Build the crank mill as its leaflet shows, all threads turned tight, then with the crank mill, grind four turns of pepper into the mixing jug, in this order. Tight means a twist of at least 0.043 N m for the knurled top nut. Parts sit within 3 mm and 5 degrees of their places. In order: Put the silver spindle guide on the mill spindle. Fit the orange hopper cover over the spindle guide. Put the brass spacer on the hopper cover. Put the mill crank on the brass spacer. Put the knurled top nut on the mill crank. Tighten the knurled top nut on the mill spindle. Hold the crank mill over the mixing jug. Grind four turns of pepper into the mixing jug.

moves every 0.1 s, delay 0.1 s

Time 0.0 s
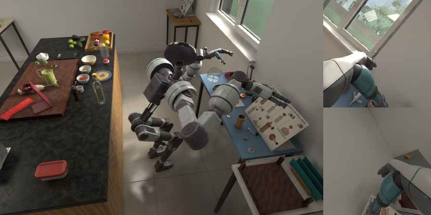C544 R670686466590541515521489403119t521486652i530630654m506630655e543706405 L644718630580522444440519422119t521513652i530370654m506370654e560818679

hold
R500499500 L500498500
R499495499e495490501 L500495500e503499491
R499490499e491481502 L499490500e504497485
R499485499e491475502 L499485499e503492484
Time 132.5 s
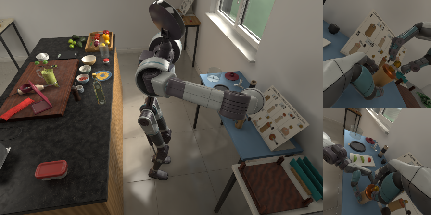C544 R655757505500600500548500588027t521534653i534582655m509582654e580649404 L654784506526526407404500473044t522476653i534412655m508411654e522786616

R500500501500481500500
R499500501500474500500
R499500500500467501500e508535507
R500501499500461501500
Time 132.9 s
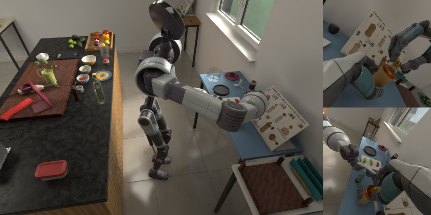C544 R654756505501600500517500599027t521534653i534582655m509582654e580664401 L654784506526526407404500473044t522476653i534412655m508411654e522786616

R501500501500455501500e522525527
R500502502500450501500e528518537
R500501501500448501500
R500499501499448501500e530505548
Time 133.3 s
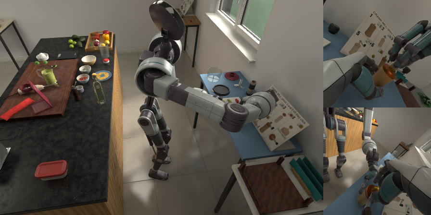C544 R654757505501600501452499588027t521534653i534582655m509582654e588676410 L654784506526526407404500473044t522476653i534412655m508411654e522786616

R500500500498448501500e529498551
R501499500498447500500e526489551
R501500500498447500500e523487548
R501499500497456500500
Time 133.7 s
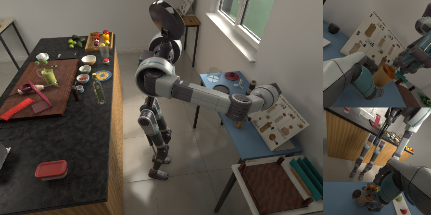C544 R654757505500600503405500530027t521534653i534582655m509582654e598677429 L654784506526526407404500473044t522476653i534412655m508411654e522786616

R500500500497475500500
hold
R501500498498499500500
hold
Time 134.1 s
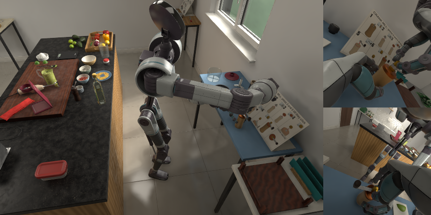C544 R654756505500600501400500499027t521534653i534582655m509582654e602674438 L654784506526526407404500473044t521476653i534412655m508411654e522786616

hold
hold
Rt500501500i500499500m500499500
Rt500504500i500495500m500496500
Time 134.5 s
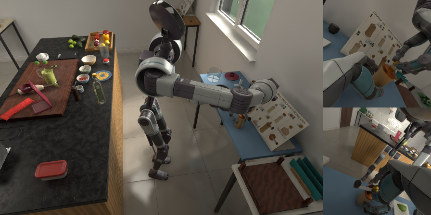C544 R654757505500600500400500499027t521534653i534582655m509582654e603674439 L654784506526526407404500473044t522476653i534412655m508411654e522786616

Rt500505500m500495500
Rt500505500i500495500m500495500
Rt499500500i500495500m500495500
Rt500499500i500495500m500495500
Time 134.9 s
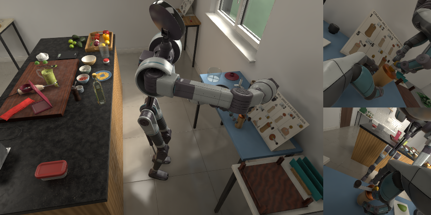C544 R654757505500600500400500499018t522538653i534576655m509577654e602674439 L654784506526526407404500473044t521476653i534412655m508411654e522786616

Ri500494500m500495500
Ri500494500m500495500
Ri500494500m500495500
Ri499494500m500499500
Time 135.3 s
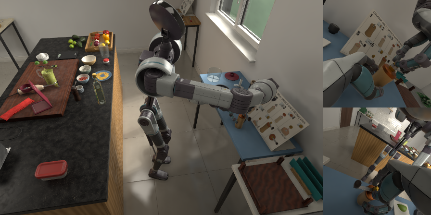C544 R654757505500600500400500499013t521536654i534570655m509571655e602674439 L654784506526526407404500473044t522476653i534412655m508411654e522786616

Rt501508498i499497498m500498498
Rt501517496i498495497m499495497
R500500500500501500500t502520494i498494496m499492496
R500500501500517499500t501514496i498494497m499494497e495499490
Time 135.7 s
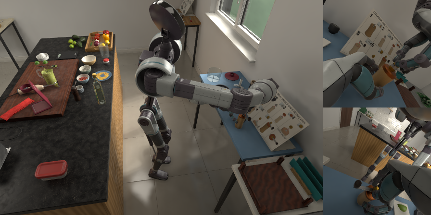C544 R654757504500600500400500499010t522539653i534568655m509570654e602674439 L654784506526526407404500473044t521476653i534412655m508411654e522786616

R500500501500538499500
R500500500500550500500t501514496i498493497m500493497e483503461
R499501499501553500500t501516495i498491497
R500500500501554500500t501518495m500492497e474498451
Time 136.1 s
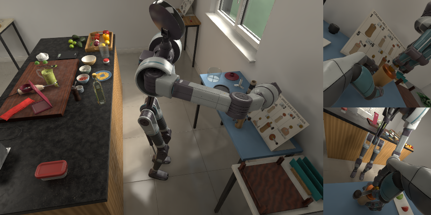C544 R654757505500600499414501551009t522540653i533569654m509570654e599675430 L654784506526526407404500474044t522476653i534411655m508411655e522785616

R500500500501554499500
R500500501501554499500t501519494e469489453
R500501500502553499500t501518494i498490496m499491496e470482458
R500501500502548499500
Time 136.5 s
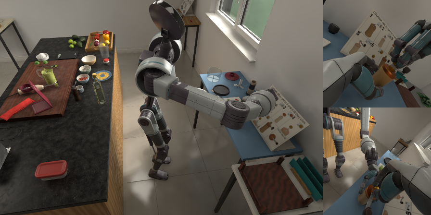C544 R654756505500600498474502597009t522540653i533568654m509570654e588672411 L654784506525526407404500474044t522476653i534411655m508411655e523786616

R500500499501542499500
R501500500501537499500e488463490
R501500500501528499500
R500500500501518499500
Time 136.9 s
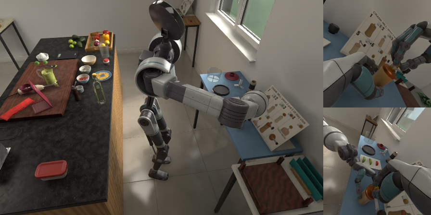C544 R655756505499600499532501595009t522540653i533568654m509570654e581660403 L654784506526526407404500474044t522476653i534411655m508411654e523786616

R500500500501513499500
R501500499500512499500e502471510
R501500500500512499500
R501500500499512500500 Lt503465490i497518496m500518495
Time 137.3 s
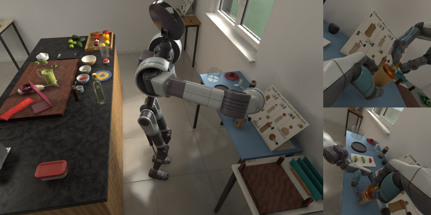C544 R655756505500600500550500586009t522540653i533568654m509570654e581648405 L654784506526526407404500473044t522476653i534411655m508411654e522786616

R500500500499511500500
R501500499499511499500
R501500499500512499500e508452541
R500500499500511500500e506466533
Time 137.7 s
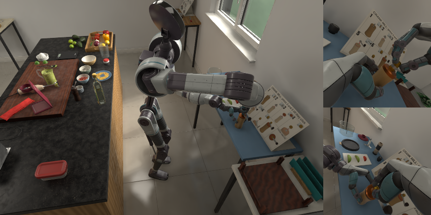C544 R655757505501600500564500577009t522540653i533568654m509570654e583632415 L654784506526526407404500473044t522476653i533411655m509411655e522786616

R500500500499510501500e502487513
R500500500499509500500e498509490
R501500499500510500500
R501500498500510500500t500518494i498492497
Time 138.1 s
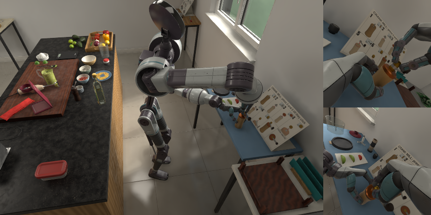C544 R654757505500600500574500567009t522540653i533568654m509570654e584626421 L654784506526526407404500474044t522476653i533411655m509411655e522786616

R501500499500510500500
R500500501500509500500
R500500500500509499500
R500500500500509499500
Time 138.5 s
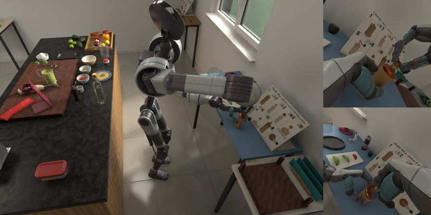C544 R655757505500600500583500556009t521540653i533568654m509570654e582634413 L654784506526526407404500473044t522476653i533411655m509411655e522786616

R500500499500510500500
R500500500500510500500
R500500500500520500500
R500500500499535500500e508520503
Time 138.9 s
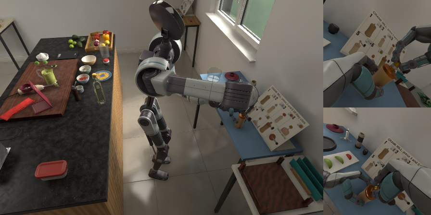C544 R655757505500600500591500542009t521540653i533568654m509570654e582640409 L654784506526526407404500473044t522476653i533411655m509411655e522786616

R501500499499547500500e517516516
R501500500499552499500e524511529
R500500501498553499500
R500499501498553500500e528509543
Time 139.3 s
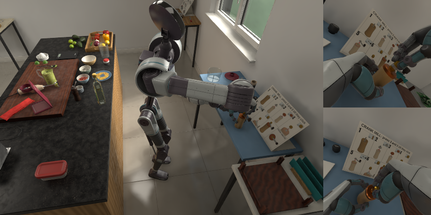C544 R655757504500600502597500476009t520540653i533568654m509570654e587647414 L654784506526526407404500474044t522476653i533411655m509411655e522786616

R500499500498553500500
R499499500498553500500e524513544
R498500500498553501500e522511544
R499499500498553501500t507518495i499494498m499488495e519510541
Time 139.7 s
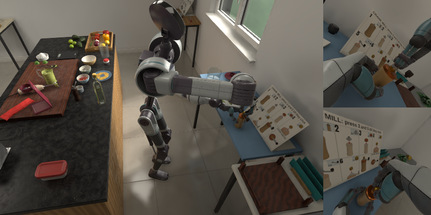C544 R655757504501600502553501415008t516540652i533566654m509572655e597653430 L654784506525526407404500474044t521476653i533411655m509411655e523786616

R499499501498542501500
R499499501498522501500
hold
hold
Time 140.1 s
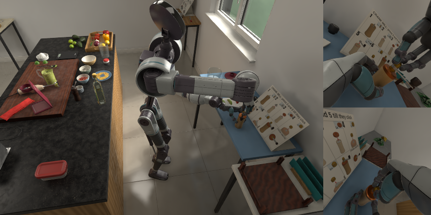C544 R655757504501600500507500400008t517540652i533566654m509572655e602657441 L654784506525526407403500474044t521476653i533412655m509411655e523786616

Rt508518495m499488494
hold
hold
hold
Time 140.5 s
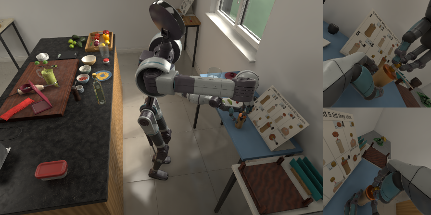C544 R654757504500600500508500400009t518540652i533566654m510572654e603657442 L654784506525526407403500474044t521476653i533412655m509411655e523786616

Rt508519495
hold
hold
Rt509519494m498488494
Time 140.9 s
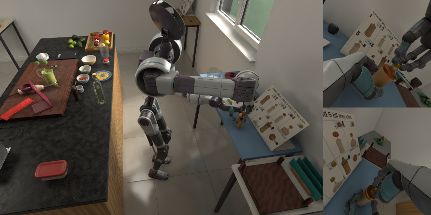C544 R654757504500600500508500400009t518540653i534566654m510572654e603657442 L654784506525526407403500474044t521476653i533412655m509411655e523786616

Rt505510498i499497499m499493497 Lt502480496i499510498m500510497
Rt500501500i500499500m500499500 Lt500498500i500501500m500501500
Rt500499500i500501500m501501500 Lt500501500i500499500m500499500
R500499500
